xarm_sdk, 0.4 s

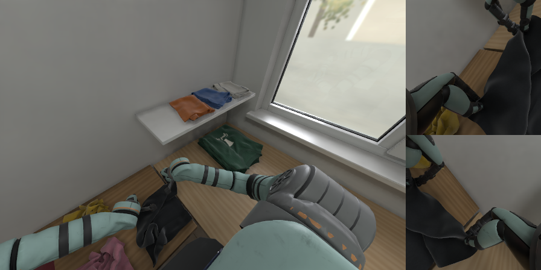R 438 -159 927, 1 1 -100, 98 19 1, 0, tips 11 29 105, 16 42 105, 4 41 106. L 425 3 901, 1 0 -100, -99 10 -1, 1, tips 12 -27 104, 15 -41 105, 4 -40 105. Base. Head -40 40. Camera 66 -56 1532, 57 -49 -65, -64 -76 1
right.set_servo_cartesian([438.2, -158.6, 926.7, 179.2, -0.2, 100.8])
right.set_gripper_position(0)
right.move_thumb(11.3, 29.5, 104.7)
right.move_index(16.4, 41.7, 105.2)
right.move_middle(4.4, 41.4, 105.6)
left.set_servo_cartesian([425.5, 2.6, 901.3, -179.7, 0.0, -95.8])
left.set_gripper_position(6)
left.move_thumb(12.0, -27.4, 104.2)
left.move_index(14.5, -40.8, 104.7)
left.move_middle(4.5, -40.4, 104.8)
base.move(0.0, 0.0, 0.0)
head.move(-40.1, 40.1)

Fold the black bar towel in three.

right.set_servo_cartesian([425.3, -145.6, 970.3, 179.2, -0.2, 100.3])
right.move_thumb(14.9, 50.0, 96.6)
right.move_index(16.4, 28.3, 99.6)
right.move_middle(4.4, 35.1, 102.3)
left.set_servo_cartesian([419.2, 18.1, 963.1, -179.2, -0.1, -95.9])
left.set_gripper_position(0)
left.move_thumb(14.0, -45.9, 97.3)
left.move_index(16.5, -29.7, 99.7)
left.move_middle(4.3, -34.3, 101.6)
base.move(-0.1, 0.0, 0.0)
head.move(-40.0, 40.1)
